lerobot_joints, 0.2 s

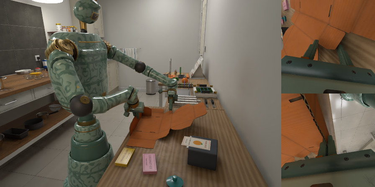R joints 44 32 -70 107 82 -75 -7, 370 -25 56, -2 51 -86, -100 -2 1, 3. L joints 62 27 -76 44 141 -73 16, 561 165 40, 1 -71 -70, -2 70 -71, 55. Torso joints 362. Base. Camera 651 -996 500, -24 93 -28, 97 24 -3
{"right_j1.pos": 44.1, "right_j2.pos": 32.4, "right_j3.pos": -70.0, "right_j4.pos": 106.6, "right_j5.pos": 82.0, "right_j6.pos": -74.8, "right_j7.pos": -7.2, "right_grip.pos": 2, "left_j1.pos": 62.0, "left_j2.pos": 27.5, "left_j3.pos": -76.0, "left_j4.pos": 43.7, "left_j5.pos": 141.3, "left_j6.pos": -73.4, "left_j7.pos": 15.8, "left_grip.pos": 50, "t1.pos": 362.5, "forward.pos": 0.0, "left.pos": 0.0, "turn_left.pos": 0.0}

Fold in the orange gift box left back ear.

{"right_j1.pos": 44.1, "right_j2.pos": 32.2, "right_j3.pos": -70.1, "right_j4.pos": 106.2, "right_j5.pos": 81.8, "right_j6.pos": -74.8, "right_j7.pos": -7.3, "right_grip.pos": 0, "left_j1.pos": 62.5, "left_j2.pos": 30.8, "left_j3.pos": -77.6, "left_j4.pos": 53.7, "left_j5.pos": 137.7, "left_j6.pos": -68.5, "left_j7.pos": 21.0, "left_grip.pos": 50, "t1.pos": 362.2, "forward.pos": 0.1, "left.pos": 0.1, "turn_left.pos": 0.0}
